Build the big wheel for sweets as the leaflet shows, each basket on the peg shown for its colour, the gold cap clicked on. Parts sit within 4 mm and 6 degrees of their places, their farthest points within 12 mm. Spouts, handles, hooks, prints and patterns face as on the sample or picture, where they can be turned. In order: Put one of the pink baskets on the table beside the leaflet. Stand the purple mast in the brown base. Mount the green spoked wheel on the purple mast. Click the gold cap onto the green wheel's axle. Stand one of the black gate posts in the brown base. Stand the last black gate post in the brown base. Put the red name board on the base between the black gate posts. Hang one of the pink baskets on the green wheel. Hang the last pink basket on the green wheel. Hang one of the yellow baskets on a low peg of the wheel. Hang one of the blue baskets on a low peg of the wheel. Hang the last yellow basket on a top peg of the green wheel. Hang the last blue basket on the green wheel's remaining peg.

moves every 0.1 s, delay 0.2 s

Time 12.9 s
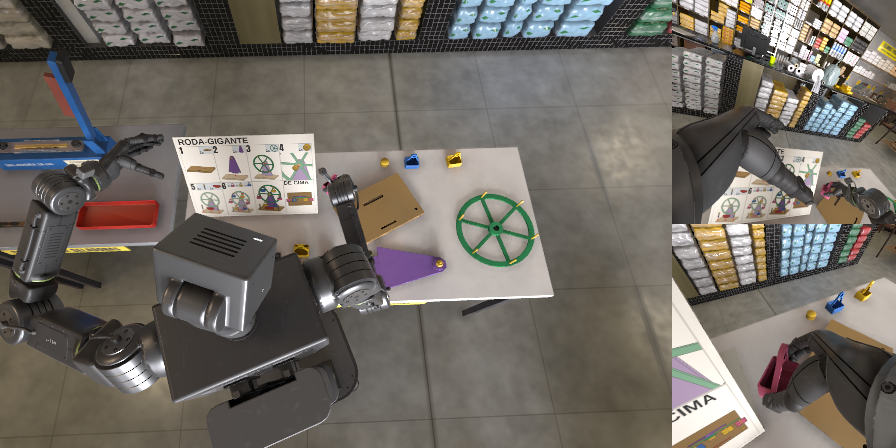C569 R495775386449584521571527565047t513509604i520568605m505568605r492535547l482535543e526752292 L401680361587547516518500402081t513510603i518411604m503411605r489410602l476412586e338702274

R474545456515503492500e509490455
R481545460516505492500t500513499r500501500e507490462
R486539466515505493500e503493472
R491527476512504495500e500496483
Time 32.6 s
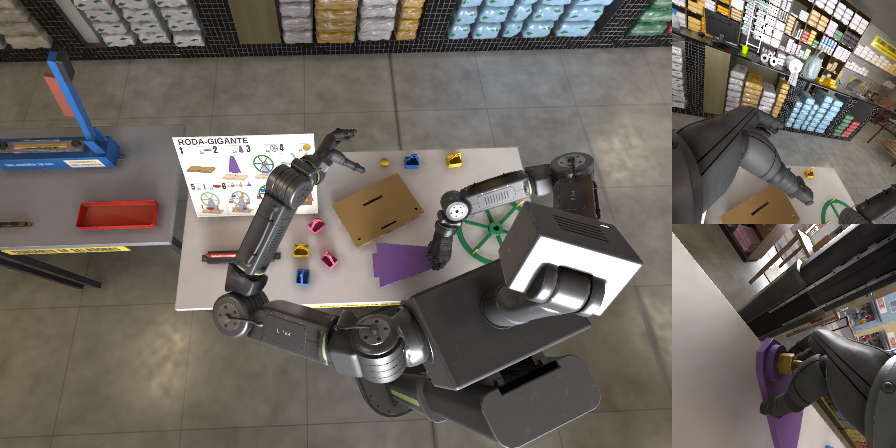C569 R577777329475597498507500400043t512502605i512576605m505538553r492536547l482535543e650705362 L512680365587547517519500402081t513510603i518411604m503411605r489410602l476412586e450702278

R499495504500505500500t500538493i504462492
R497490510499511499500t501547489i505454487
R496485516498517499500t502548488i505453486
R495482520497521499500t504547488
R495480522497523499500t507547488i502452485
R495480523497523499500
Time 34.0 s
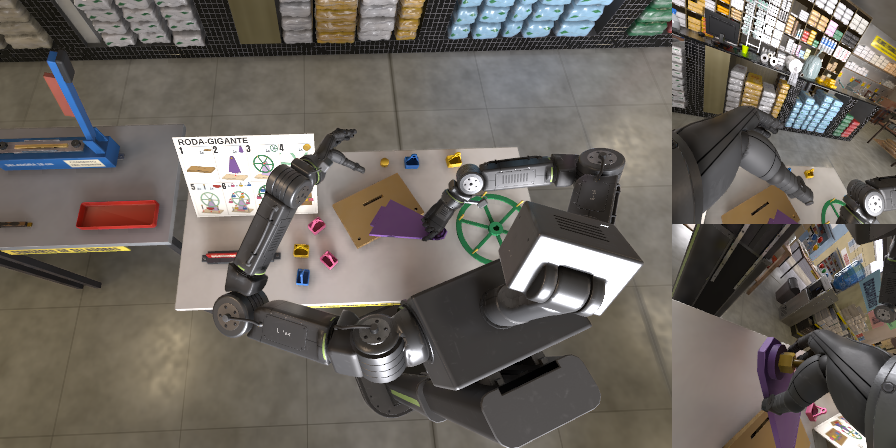C569 R572760350481598504441492419040t512505605i514578605m505538553r492536547l482535543e662695358 L512680365587547517519500402081t513510603i518411604m503411605r489410602l476412586e450702278

R501487522496524501500t506544488
R501488521497523502500
R502489521497523502500
R503489520497523502500
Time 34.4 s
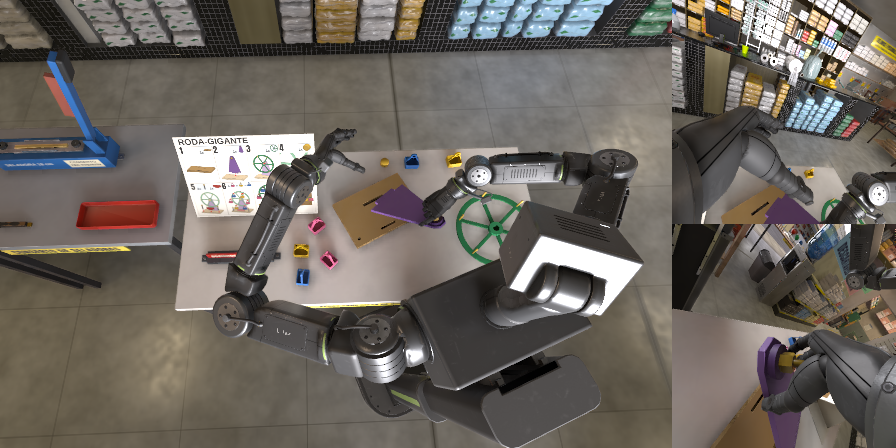C569 R572756357482598505421489440041t514505605i514578605m505538553r492536547l482535543e666692356 L512680365587547517519500402081t513510603i518411604m503411605r489410602l476412586e450702278

R504489521496524502500
R504490520497524502500
R504490520497523503500t501544488
R504491520497523503500
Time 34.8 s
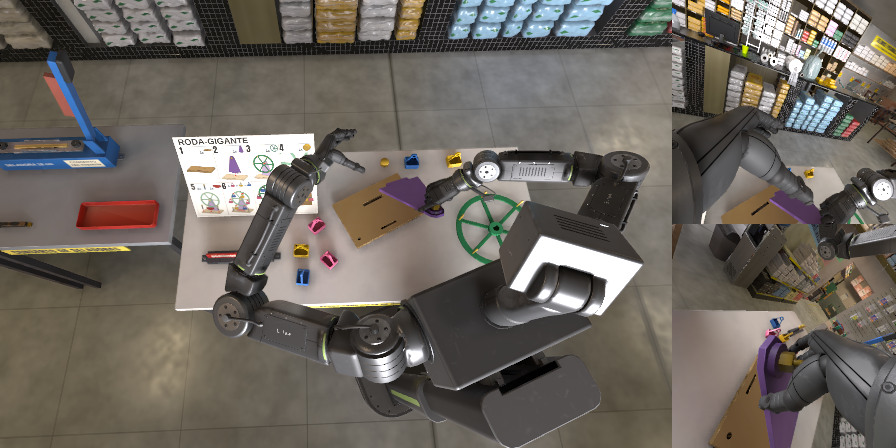C569 R573752365482598505408485464041t516505605i513578605m505538553r492536547l482535543e670690353 L512680365587547517519500402081t513510603i518411604m503411605r489410602l476412586e450702278

R504491520496523503500
R504491520496523503500
R505491520497523503500
R505491520497524504500
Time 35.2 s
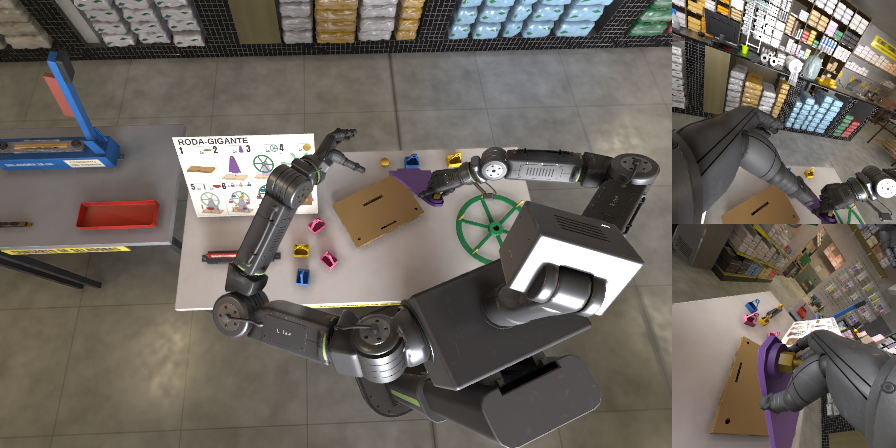C569 R574750372481598506402481491041t515505605i513578605m505538553r492536547l482535543e672689351 L512680365587547517519500402081t513510603i518411604m503411605r489410602l476412586e450702278

R505492520497524504500
R505492519497523504500
R504493517497520504500t500544488
R504494514498516503500
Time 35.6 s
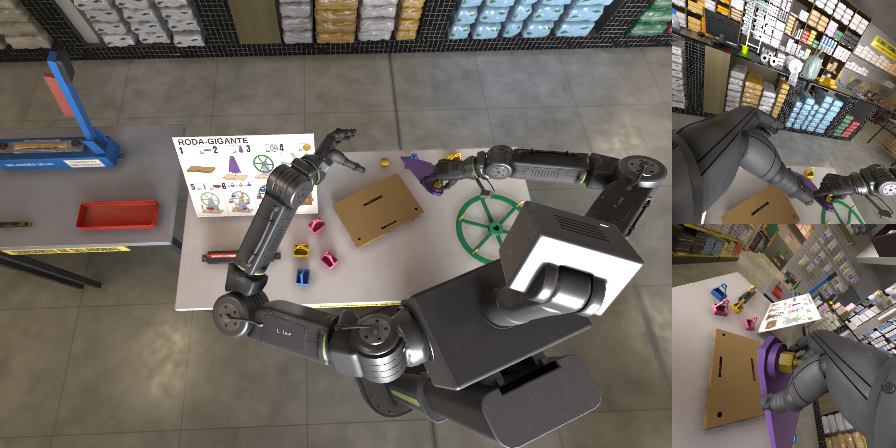C569 R575747380478597507405477520041t515505605i513578605m505538553r492536547l482535543e674688349 L512680365587547517519500402081t513510603i518411604m503411605r489410602l476412586e450702278

R503496508499510502500
hold
R500498500500502500500
R500499499e498496503
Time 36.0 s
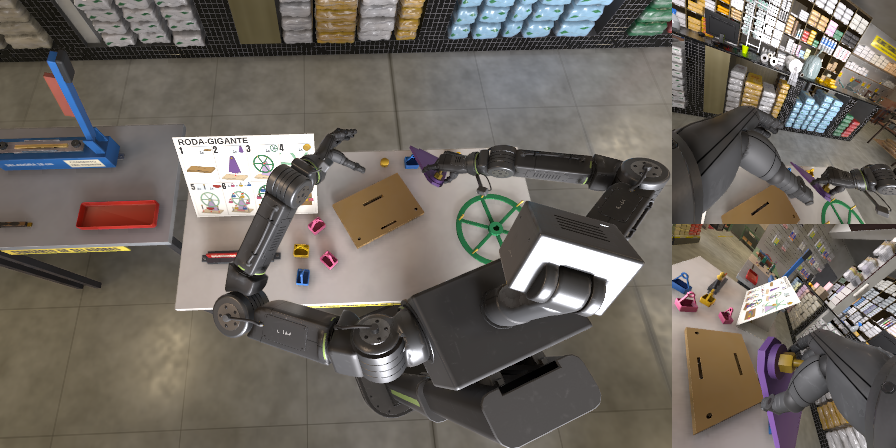C569 R576745384477597508410475536040t512505605i513578605m505538553r492536547l482535543e675688348 L512680365587547517519500402081t513510603i518411604m503411605r489410602l476412586e450702278

Re498496503
R500499499501500500500
hold
hold
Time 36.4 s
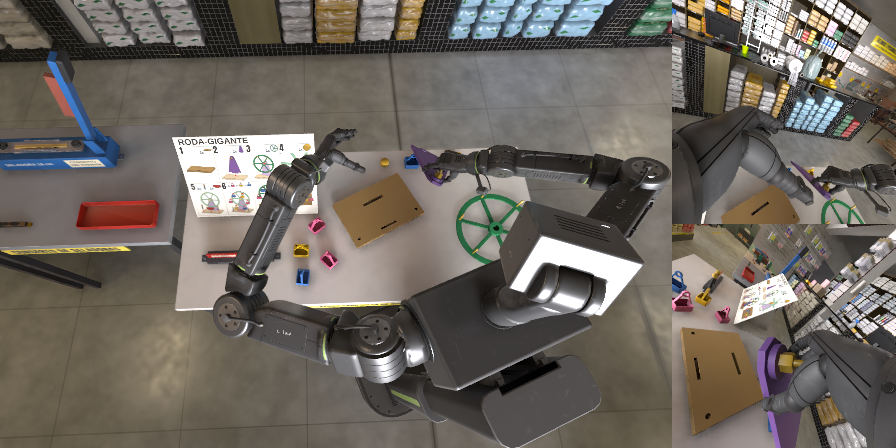C569 R576745385477597508411475537040t512505605i513578605m505538553r492536547l482535543e675687348 L512680365587547517519500402081t513510603i518411604m503411605r489410602l476412586e450702278

hold
B500502500
B499508500
B498517500
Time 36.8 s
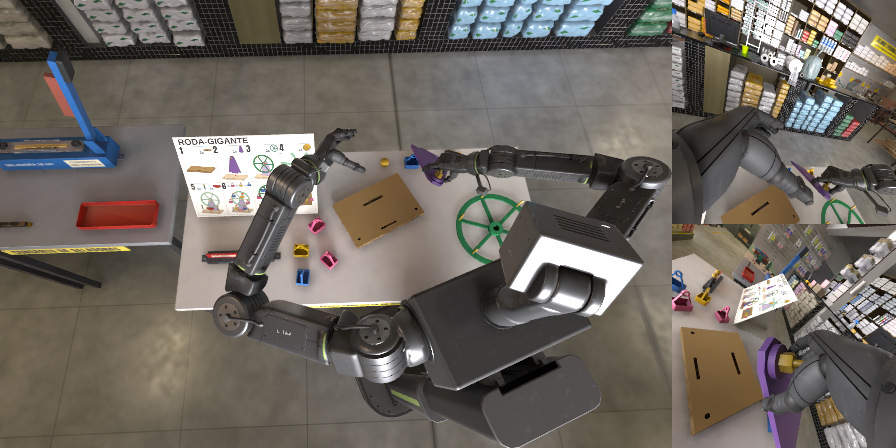C569 R576745384477597509411475537040t512505605i513578605m505538553r492536547l482535543e675687348 L512680365587547517519500402081t513510603i518411604m503411605r489410602l476412586e450702278

B497526500
B497534500
Rt504544488 B496542500
B495548500
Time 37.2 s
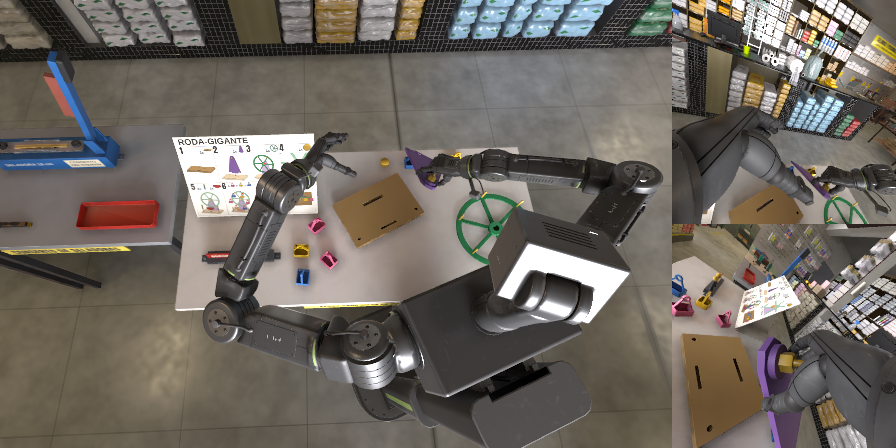C569 R567745380477597509411475537040t512505605i513578605m505538553r492536547l482535543e665688343 L503680360587547517519500402081t513510603i518411604m503411605r489410602l476412586e440702272

B494553500
B494558500
B494562500
B493565501
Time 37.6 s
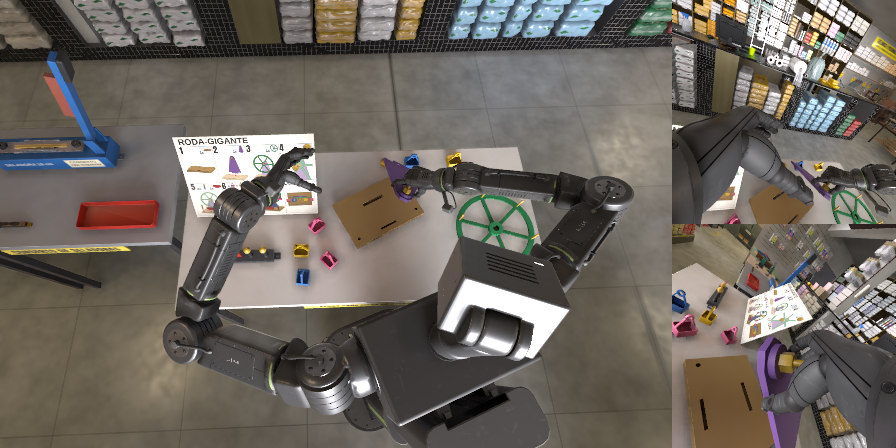C569 R547745369477597509411475537040t512505605i513578605m505538553r492536547l482535543e645687332 L483680349587547517519500402081t513510603i518411604m503411605r489410602l476412586e420702262

B493566501
B493565500
B493564500
B493562500
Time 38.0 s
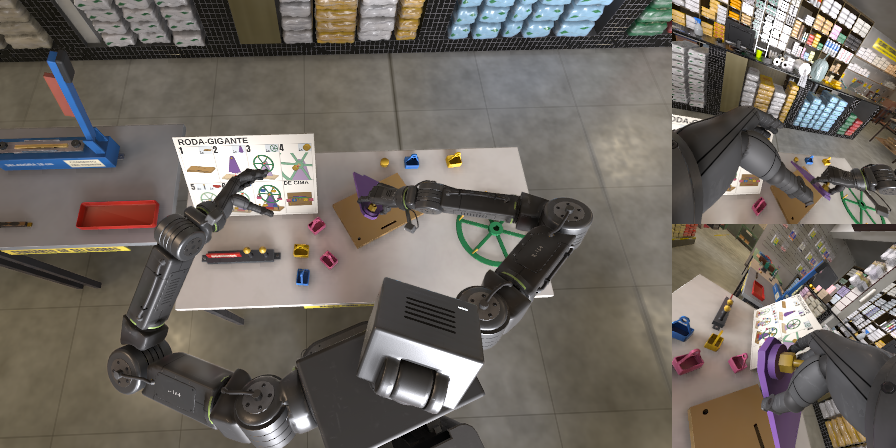C569 R520745355477597509410475537040t512505605i513578605m505538553r492536547l482535543e619687318 L456680335587547517519500402081t513510603i518411604m503411605r489410602l476412586e394702248

B494559500
B495554500
B495548500
B495541500
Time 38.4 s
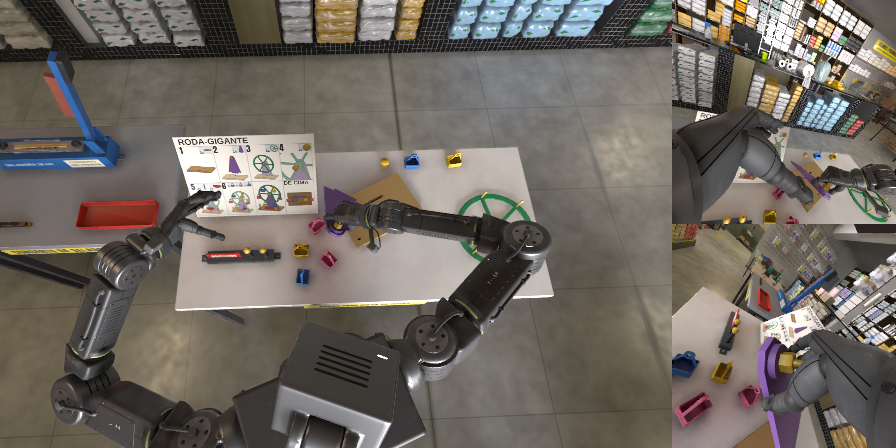C569 R497745342477597509410475537040t512505605i513578605m505538553r492536547l482535543e596687306 L433680322587546517519500402081t513510603i518411604m503411605r489410602l476412586e371702236

B496534500
B497526500
B498518500
Rt505544488 B499509500
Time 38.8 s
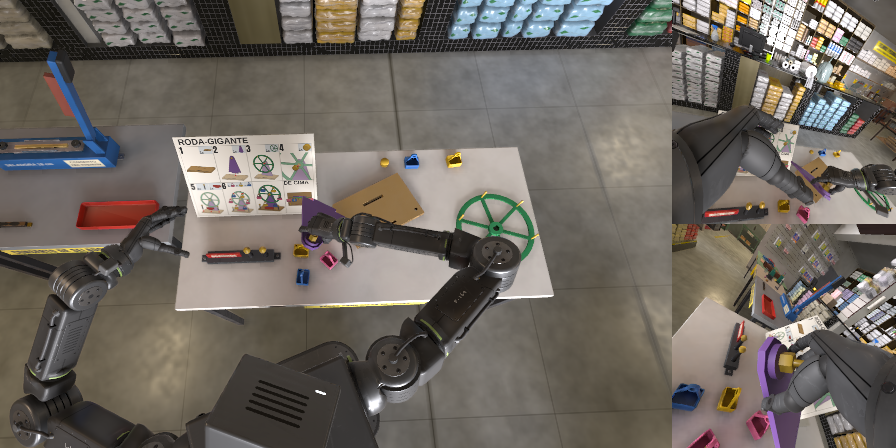C569 R483745334477597509410475537040t512505605i513578605m505538553r492536547l482535543e582687298 L419680315587546517519500402081t513510603i518411604m503411605r489410602l476412586e357702228

hold
hold
hold
hold
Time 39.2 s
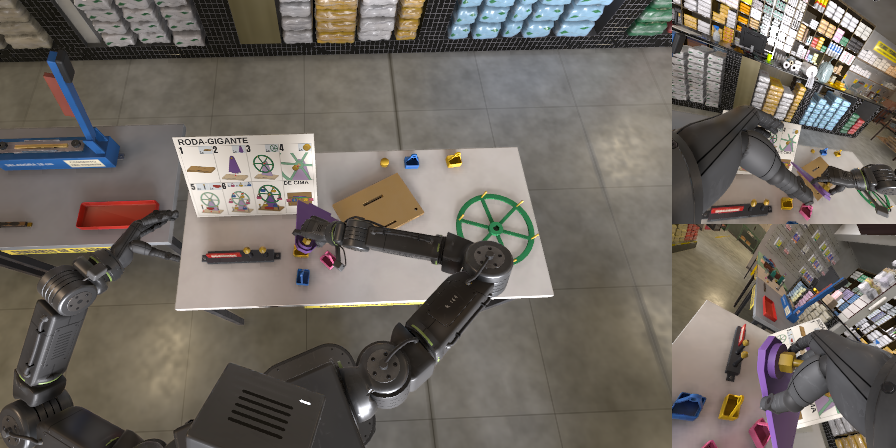C569 R482745334477597509410475537040t514505605i513578605m505538553r492536547l482535543e580687297 L417680314587547517519500402081t513510603i518411604m503411605r489410602l476412586e355702227

hold
hold
hold
hold
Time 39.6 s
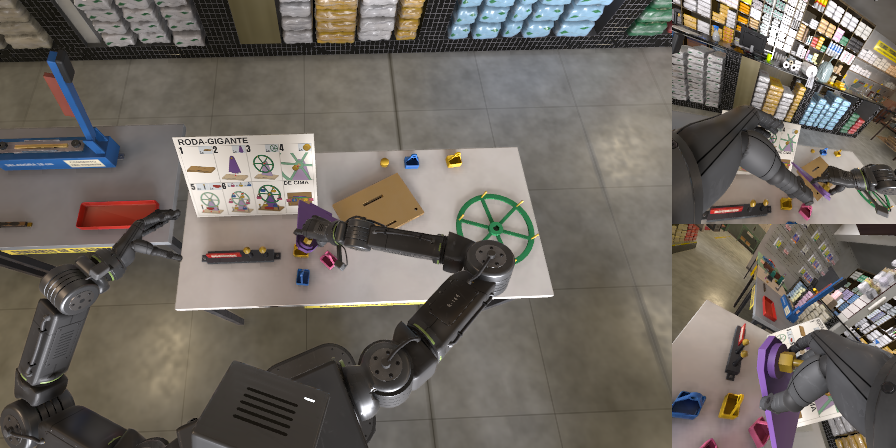C569 R482745334477597509410475537040t515505605i513578605m505538553r492536547l482535543e580687297 L417680314587547517519500402081t513510603i518411604m503411605r489410602l476412586e355702227

R501499500500501500500
R503499505499505501500
R505499511498510501500
R507499518497516502500t502544488
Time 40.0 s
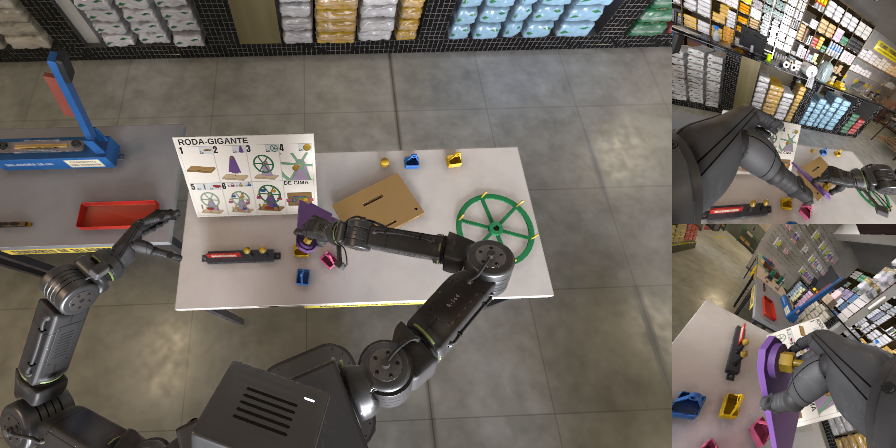C569 R482745334477597509411475539040t515505605i513578605m505538553r492536547l482535543e580688297 L418680314587547517519500402081t513510603i518411604m503411605r489410602l476412586e355702227

R510498523496520502500
R511498526495523503500
R512498527495523503500
R512499527495524503500
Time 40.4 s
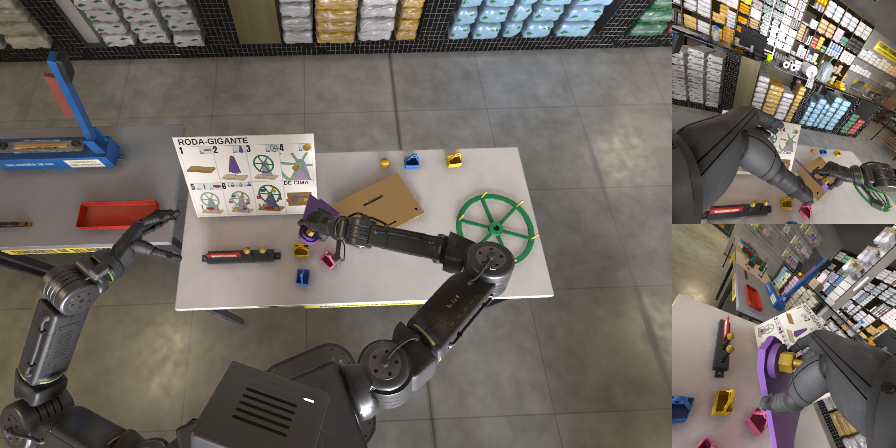C569 R485745342476597509422476558040t514505605i513578605m505538553r492536547l482535543e580689297 L418680314587547517519500402081t513510603i518411604m503411605r489410602l476412586e355702227

R513499527495523503500
R514499527495523503500
R514499527496523504500t501544488i505450485
R514499527496524504500
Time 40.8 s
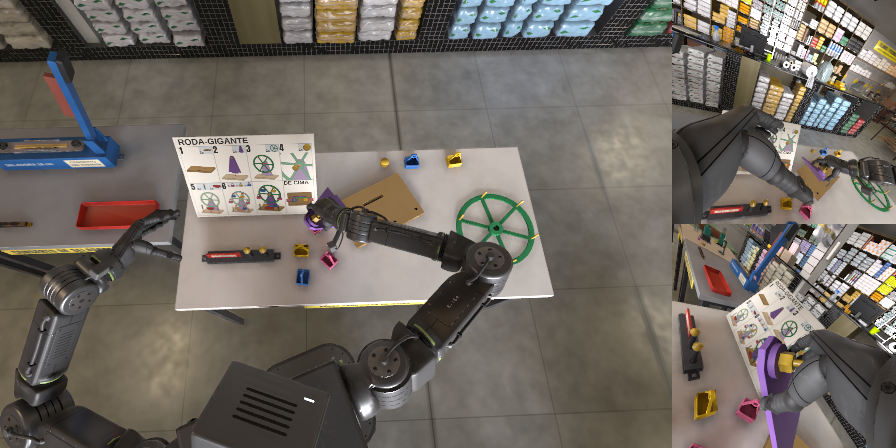C569 R489745351475596509442478578040t514505605i513578605m505538553r492536547l482535543e580690297 L418680314587547517519500402081t513510603i518411604m503411605r489410602l476412586e355702227

R515498527496524504500
R516499528496524504500
R516499528496523504500
R516499528496523504500
